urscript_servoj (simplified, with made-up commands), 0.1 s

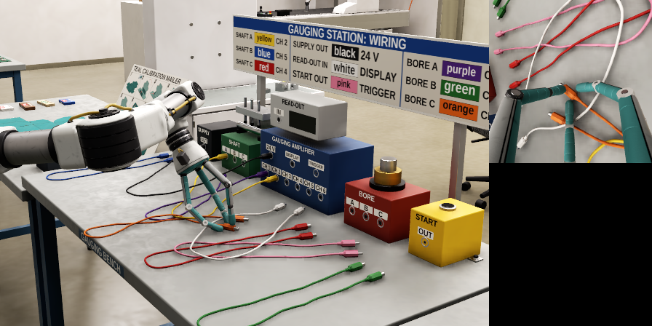R joints 117 50 -98 104 -114 101 105, 643 -312 865, 33 -46 -82, -48 67 -57, 22, tips 0 -16 199, 18 7 198, -16 7 198. Torso joints 185. Base. Camera 97 -1699 1447, 38 88 -28, 92 -39 -1
servoj([2.0469, 0.8684, -1.7120, 1.8153, -1.9899, 1.7586, 1.8291])
rq_move(222)
set_thumb([0.000, -0.016, 0.199])
set_index([0.018, 0.007, 0.198])
set_middle([-0.016, 0.007, 0.198])
set_torso([0.185])
set_base([0.000, 0.000, 0.0000])

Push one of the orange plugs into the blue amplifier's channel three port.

servoj([2.0374, 0.8701, -1.7166, 1.8120, -1.9965, 1.7479, 1.8261])
rq_move(230)
set_thumb([0.000, -0.013, 0.199])
set_index([0.014, 0.008, 0.199])
set_middle([-0.013, 0.008, 0.199])
